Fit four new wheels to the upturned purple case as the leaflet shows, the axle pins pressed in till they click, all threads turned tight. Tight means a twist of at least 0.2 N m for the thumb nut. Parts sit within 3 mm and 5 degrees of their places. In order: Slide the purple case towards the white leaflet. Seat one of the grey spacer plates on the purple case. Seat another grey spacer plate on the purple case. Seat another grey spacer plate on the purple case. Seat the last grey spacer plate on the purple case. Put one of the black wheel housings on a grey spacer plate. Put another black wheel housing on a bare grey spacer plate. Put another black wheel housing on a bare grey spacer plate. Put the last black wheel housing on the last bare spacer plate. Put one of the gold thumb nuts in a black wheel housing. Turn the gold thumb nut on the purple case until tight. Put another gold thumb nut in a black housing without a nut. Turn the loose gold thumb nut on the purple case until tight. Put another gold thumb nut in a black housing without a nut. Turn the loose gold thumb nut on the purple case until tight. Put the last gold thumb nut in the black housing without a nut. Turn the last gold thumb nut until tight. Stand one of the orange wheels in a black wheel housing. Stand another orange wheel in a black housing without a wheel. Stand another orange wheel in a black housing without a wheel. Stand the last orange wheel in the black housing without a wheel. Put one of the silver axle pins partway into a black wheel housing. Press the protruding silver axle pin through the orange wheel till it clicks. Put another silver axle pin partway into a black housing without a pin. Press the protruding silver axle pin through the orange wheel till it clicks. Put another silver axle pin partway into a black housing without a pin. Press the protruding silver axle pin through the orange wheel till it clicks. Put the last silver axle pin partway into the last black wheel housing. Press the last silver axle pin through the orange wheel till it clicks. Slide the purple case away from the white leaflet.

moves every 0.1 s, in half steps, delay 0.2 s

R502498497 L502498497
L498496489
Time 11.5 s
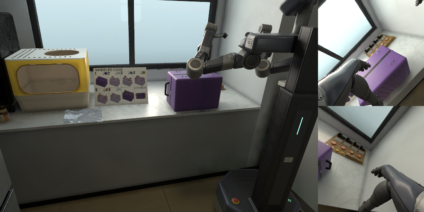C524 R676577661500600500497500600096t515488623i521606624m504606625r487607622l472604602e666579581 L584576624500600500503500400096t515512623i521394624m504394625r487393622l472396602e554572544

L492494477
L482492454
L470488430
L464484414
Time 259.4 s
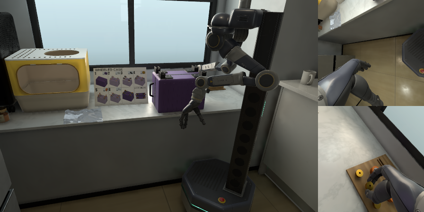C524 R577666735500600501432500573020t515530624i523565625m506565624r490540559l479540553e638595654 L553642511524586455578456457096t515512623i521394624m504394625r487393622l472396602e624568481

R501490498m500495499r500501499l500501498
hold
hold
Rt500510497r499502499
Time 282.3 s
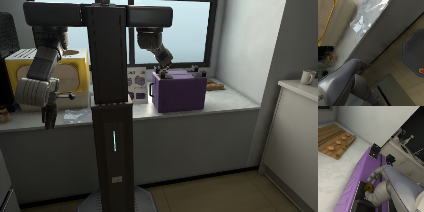C524 R517603661500600503597499524027t513526623i523567625m505568625r490543556l478542551e515569580 L364642497487586451528456415096t515512623i521394624m504394625r487393622l472396602e394568426

R497502497500410500500r500500502l500500501e557532442
R497504497500410500500r500499504l501500501
R498502498500410500500m501501500r500499504l501499505
R500502498500410502500t501500501r500499505e540506460
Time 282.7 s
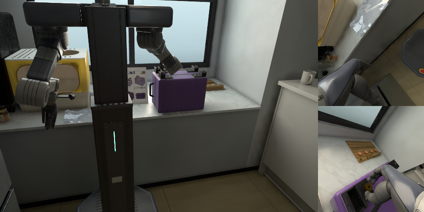C524 R516604661499600501560500580028t514525624i523568625m505568625r490542559l478541552e527576568 L364642497487586451528456415096t515512623i521394624m504394625r487393622l472396602e394568426

R502500498500410502500i500501501r500499504
R502498498500410502500l500500502
R502496500500410502500r500500502l500500502
R502496500500412502500
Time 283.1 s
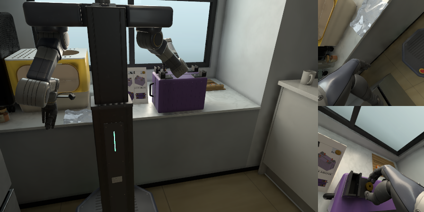C524 R516604661498600500496500600029t515525624i523569626m506569625r490540564l478540557e534576562 L364642497487586451528456415096t515512623i521394624m504394625r487393622l472396602e394568426

R500496500500420502500r500500501
R500496500502438502500
R500496498502462502500l501499501
R499498496500484500500
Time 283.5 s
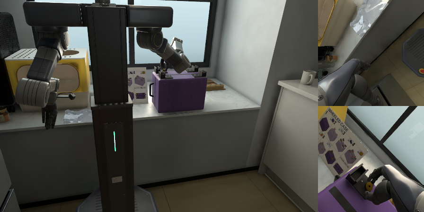C524 R516604661498600499442500582029t515525625i523569626m506569625r490540566l478540559e535570567 L364642497487586451528456415096t515512623i521394624m504394625r487393622l472396602e394568426

R499498496500496500500
hold
hold
Rt500505500i500494500m500496501
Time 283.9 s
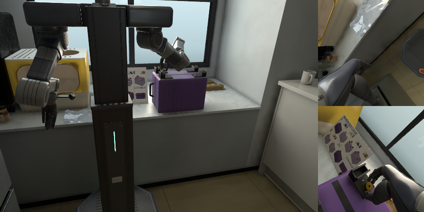C524 R516604661497600499436499577029t515525625i523569626m506569625r490540566l479539559e535569568 L364642497487586451528456415096t515512623i521394624m504394625r487393622l472396602e394568426

R498500498500504500500
R498500498500512500500m500495500e507502492
R500500498500524500500t501505499i500497499m500499499
R500502498500540500500t502514496i499494498m500496498r500500498l500500498
R499502496500556500500t503518494i499491497m500494497r500500497
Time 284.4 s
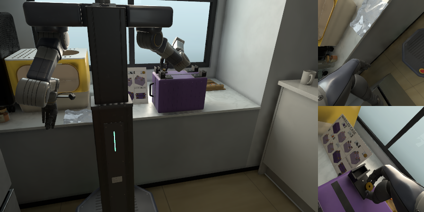C524 R516604661497600499442499581022t514527625i524565626m506565626r490540566l479539559e536570566 L364642497487586451528456415096t515512623i521394624m504394625r487393622l472396602e394568426

R497500497500564500500t503516495i499492497r500500497l501500497
R498500498500568500500t503517495i499489497m499493498r500500497
R498500498500570500500t503518495i498489497r500500497l501501497
R496500499500570498500t504521494i498488497m499492497r500500497e485510505
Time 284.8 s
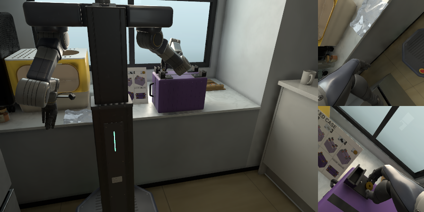C524 R516605661497600500487499599019t514530624i524564625m506564625r490540563l479539556e535575562 L364642497487586451528456415096t515512623i521394624m504394625r487393622l472396602e394568426

R496500499500572498500t504520494i498489497m500493497r500500497l500500498
R498500500500576500500t504517495i498491497m500494498r500501497l500500498
R498500500500582500500t504514496i498492497m501496498l500500498
R498500500498586498500t503512497i498493498m500497499r500501498l500501498e459484546
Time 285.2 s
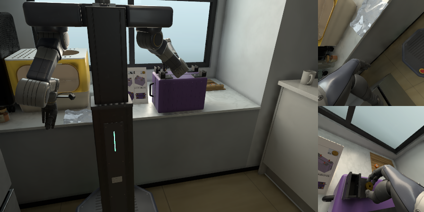C524 R516604661497600502533499594019t514530624i525563626m506564625r490540559l479540554e531577564 L364642497487586451528456415096t515512623i521394624m504394625r487393622l472396602e394568426

R498500500498586498500t503511497i499494498
R498500500500586498500r499501499l500501499
R498500500500588500500i499493498l500501499
R498500500500588500500t504514496r499501499e436450561
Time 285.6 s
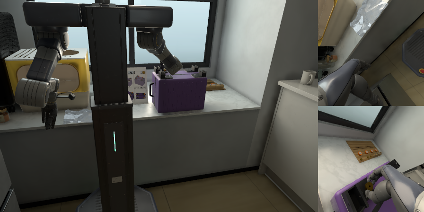C524 R516605661499600503583500556020t514529624i524564625m506564625r491541557l479541552e521573575 L364642497487586451528456415096t515512623i521394624m504394625r487393622l472396602e394568426

R498500502498584498500t504516496i498492498m500495499r500501499
R500500502498576500500t504517495i498491498m500494498r500502499
R500500500500560500500t505517495
R500500498500540500500t505516496i499492498
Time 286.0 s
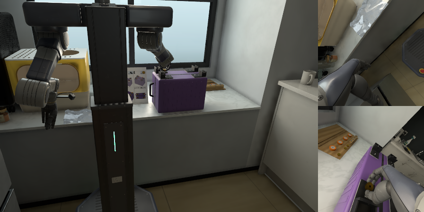C524 R516605661501600503600499496020t514529624i524563625m506565625r490542556l478541551e506562587 L364642497487586451528456415096t515512623i521394624m504394625r487393622l472396602e394568426

R500500498500522500500t505514496i499493498m500495498
Rt505513497
Rt504512497i499493498m501496499
Rt504511497i499494498m501497499
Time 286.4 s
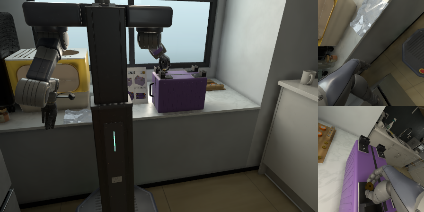C524 R516605661502600503596499470020t514529624i524563626m506564625r490543556l478541551e500556590 L364642497487586451528456415096t515512623i521394624m504394625r487393622l472396602e394568426

Rt503509498i499495498
R500498500t501503499i500498499m500499499
R500496500498496502500t500499500i500501500m499500500
R500494500498490502500t500498500i500502500m499502500
R502492500500482500500t501497500i500503500m499503500
R502492498500460500500t500497500i500504500m500503500
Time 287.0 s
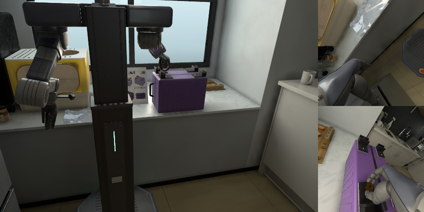C524 R516604661501600503596499472023t514528624i524564626m506566625r490543556l478541551e501556590 L364642497487586451528456415096t515512623i521394624m504394625r487393622l472396602e394568426

R501492496500436500500
R501496496500422500500t500499500i500503500m501500500r500498503l500500502e573556451
R501498496500414500500i500501500m501500500r500499503l500499503
R499500496498410500500r500498506l501498506
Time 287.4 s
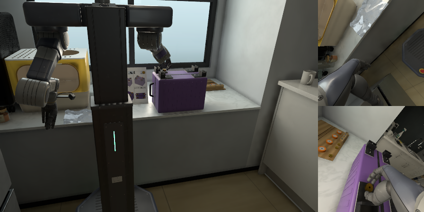C524 R516603662501600503600499508029t514525624i524569626m505569625r490543556l478541551e513567582 L364642497487586451528456415096t515512623i521394624m504394625r487393622l472396602e394568426

R497500497498410500500
R497502497500410502500r500500503l501499504
R497504497500410502500r500500502l500500502e549522446
R499502496500410502500r500500502l500500502
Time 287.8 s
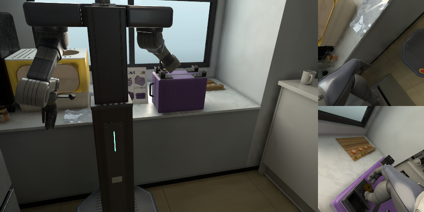C524 R516603661499600502573500568029t514525624i524569626m506569625r490541562l479539557e526576570 L364642497487586451528456415096t515512623i521394624m504394625r487393622l472396602e394568426

R500500498500410502500r500500502
R502498500502410502500r500500502e532490478
R502498500502410502500
R502498498500410500500r500499501
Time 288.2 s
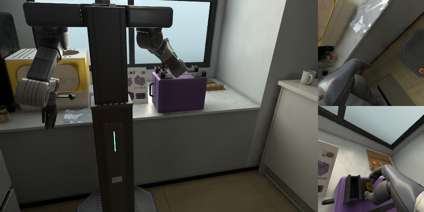C524 R516604661498600500505500600029t514525624i524569626m506569625r490541565l479539559e534576562 L364642497487586451528456415096t515512623i521394624m504394625r487393622l472396602e394568426

R500498498500412500500
R500496500500430502500
R500496500500450502500
R500496498500472502500
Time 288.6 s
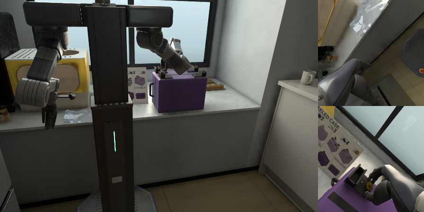C524 R516604661498600499451500587029t514525624i524569626m506569625r490540566l479539559e536570566 L364642497487586451528456415096t515512623i521394624m504394625r487393622l472396602e394568426

hold
hold
hold
R500500498t501505500i500494500m500495500
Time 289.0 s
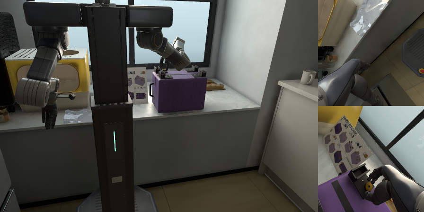C524 R516604661497600499436499577029t514525624i524569626m506569625r490540566l479539559e536568568 L364642497487586451528456415096t515512623i521394624m504394625r487393622l472396602e394568426

R500502498500504498500
R498502498500512498500t500505500
R497502497500524500500t501506499i499497499m500498499
R499502496500542500500t502515496i499494498m500495498r500500497l500500498e509520475
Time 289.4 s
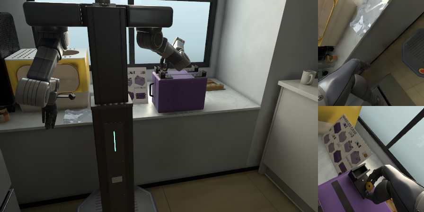C524 R516604661498600498442500581022t514527625i524564626m506565625r490540566l479539559e536569568 L364642497487586451528456415096t515512623i521394624m504394625r487393622l472396602e394568426

R500500498500556500500t503522493i498491497m499491496l501500497
R498500498502564500500t503520493r500500497
R498500498502568500500t503521493i498490497m499490496r500500497l501501498
R498500500500568500500l500500498
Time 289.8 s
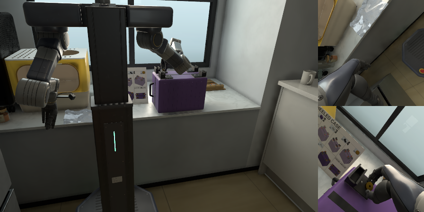C524 R516605661497600500474500597019t514530624i523564625m506564625r490540563l479539556e536574562 L364642497487586451528456415096t515512623i521394624m504394625r487393622l472396602e394568426

R498500500500570500500i499489497r500500497l500500498
R498500500500574500500i499490497r500500497l500500498e479506515
R498500500500576500500t504519494i499491497m500492497l500501498
R498500500500580498500t505518494r500501497l500501498
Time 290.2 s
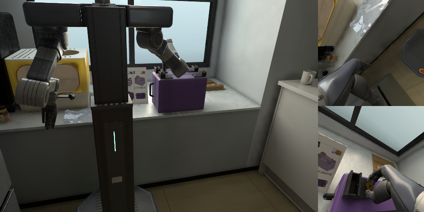C524 R516605661497600501527499596018t513530624i524563625m505563625r490540560l479540554e533577563 L364642497487586451528456415096t515512623i521394624m504394625r487393622l472396602e394568426

R498500500498586498500t505517495i498493498m501493498l500501498
R498500500498588500500t505516495e453474556
R498500500500588500500r500501499l500501499
R498500500500586498500i499493498
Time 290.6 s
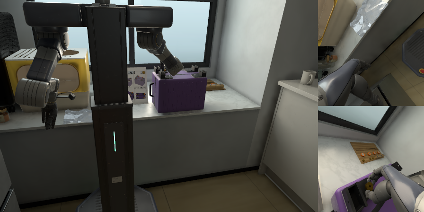C524 R516605661498600503578500563019t513529624i523563625m506564625r490541557l478541551e524574572 L364642497487586451528456415096t515512623i521394624m504394625r487393622l472396602e394568426

R498500500498586498500i499494498r499502499
R498500502498584500500t505515496m499494498
R498500502500578500500
R498500500500560500500
